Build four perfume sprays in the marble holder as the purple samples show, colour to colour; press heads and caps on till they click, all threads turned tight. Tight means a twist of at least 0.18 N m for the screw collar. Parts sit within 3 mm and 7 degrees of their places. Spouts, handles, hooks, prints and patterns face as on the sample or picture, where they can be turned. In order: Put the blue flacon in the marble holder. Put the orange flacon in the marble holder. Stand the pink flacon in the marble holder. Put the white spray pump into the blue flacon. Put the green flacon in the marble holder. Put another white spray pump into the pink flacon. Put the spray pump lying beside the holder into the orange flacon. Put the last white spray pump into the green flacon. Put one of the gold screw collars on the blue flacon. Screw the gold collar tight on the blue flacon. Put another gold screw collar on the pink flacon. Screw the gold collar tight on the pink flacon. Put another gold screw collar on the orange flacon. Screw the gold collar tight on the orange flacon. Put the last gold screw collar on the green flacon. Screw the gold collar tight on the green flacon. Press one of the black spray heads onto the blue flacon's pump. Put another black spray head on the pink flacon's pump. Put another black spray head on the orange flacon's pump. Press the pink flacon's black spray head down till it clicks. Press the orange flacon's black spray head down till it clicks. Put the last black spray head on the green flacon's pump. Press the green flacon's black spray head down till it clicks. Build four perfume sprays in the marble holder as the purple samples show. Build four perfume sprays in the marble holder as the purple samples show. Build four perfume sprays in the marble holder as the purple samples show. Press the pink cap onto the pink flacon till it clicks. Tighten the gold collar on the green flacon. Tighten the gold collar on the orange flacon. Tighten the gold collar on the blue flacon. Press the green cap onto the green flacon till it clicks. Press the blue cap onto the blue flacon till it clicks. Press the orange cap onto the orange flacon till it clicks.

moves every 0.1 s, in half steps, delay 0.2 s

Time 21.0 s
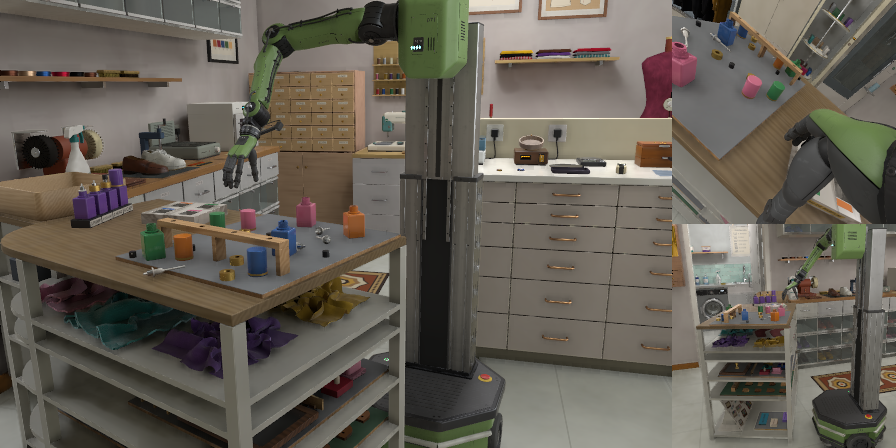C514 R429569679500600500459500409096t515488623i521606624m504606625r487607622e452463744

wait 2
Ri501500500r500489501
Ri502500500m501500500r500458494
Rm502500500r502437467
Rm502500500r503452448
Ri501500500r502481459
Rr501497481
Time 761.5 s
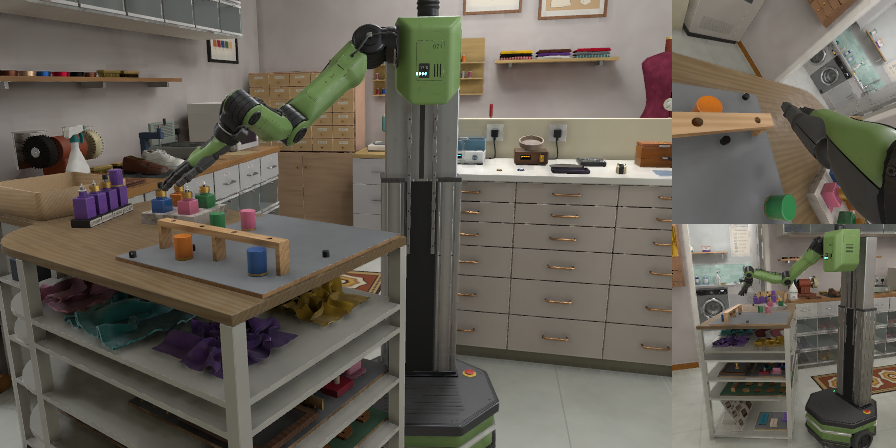C514 R422560590502597525400505491030t556604574i526644597m505653602r482645598e466525651

R519510497504486498500
R532516493507478497500
R541520490508472496500
R548522490509466494500
R552524492511466495500
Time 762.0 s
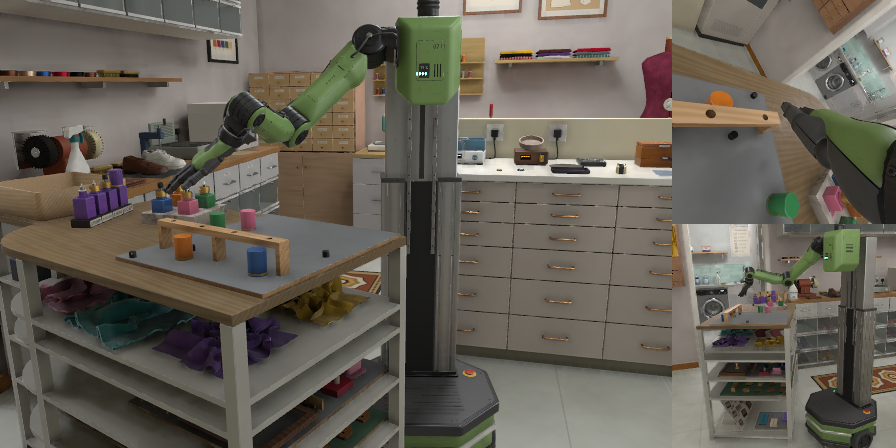C514 R426562589501596527402506483030t556604574i526644597m505653602r482645598e467527651

R553526493509464494500
R553526493509464494500
R552528495509466494500
R550530498509468494500
R547534499508470496500
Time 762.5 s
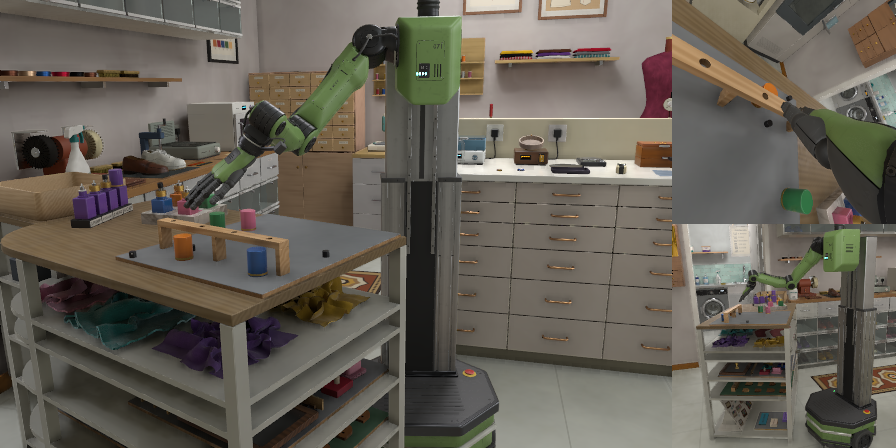C514 R438568587496594535412513455030t556604574i526644597m505653602r482645598e472533654

R542536500506472495500
R533538501505478496500
R528538502503482495500
R523536502502486497500
R516528501502490497500
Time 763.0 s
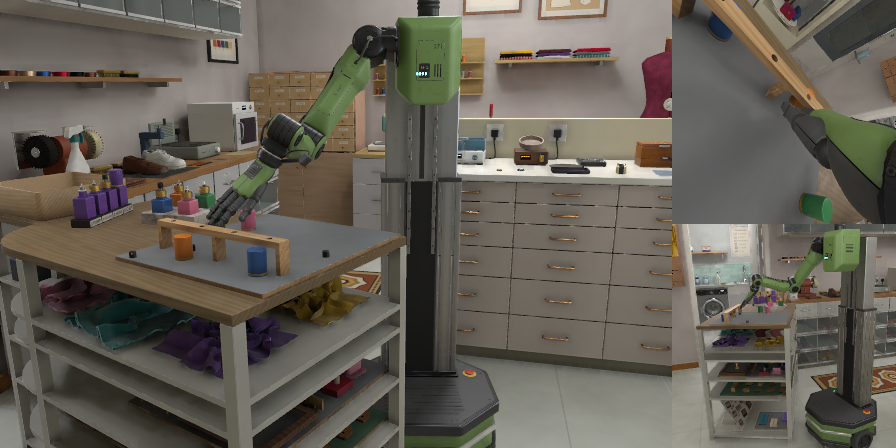C514 R449577588490591539427520435030t556604574i526644597m505653602r482645598e478539657

R510516500501494498500
hold
hold
hold
R486504495499502502500
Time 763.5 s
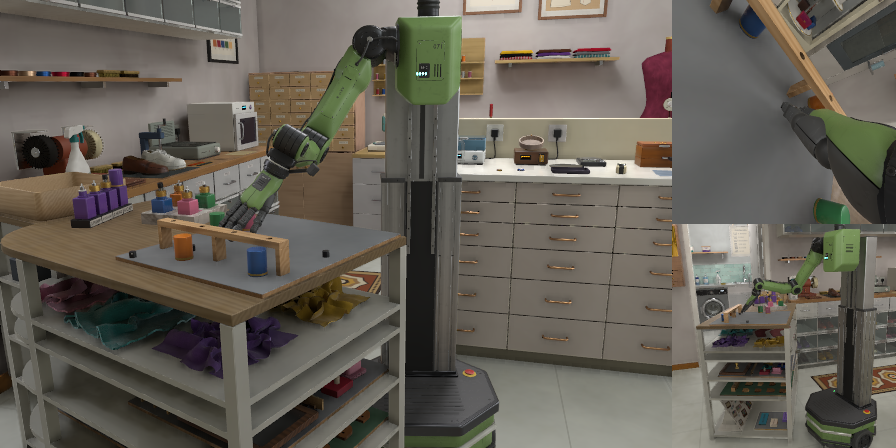C514 R452583588488591540433522430030t556604574i526644597m505653602r482645598e480541659

R473510493499504502500
R463512494500504503500
R465512495500500503500
R463512496500500503500
R463512496500500503500
R462512495500500503500
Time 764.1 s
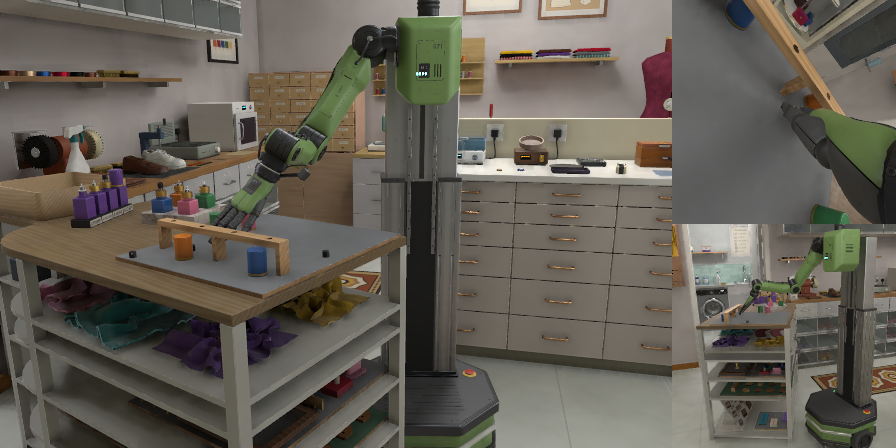C514 R446585587488591540431521431030t556604574i526644597m505653602r482645598e479540657

R463512494500500503500
R466510496
R471508497
hold
hold
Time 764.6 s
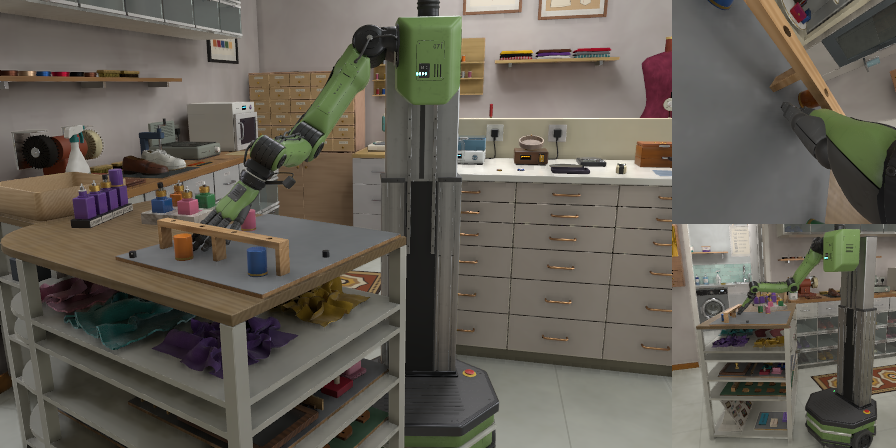C514 R437588585486590541430520431030t556604574i526644597m505653602r482645598e477537655

R500498500
hold
R499500502500500500500
R499500504
R500500507499502502500
R500500510
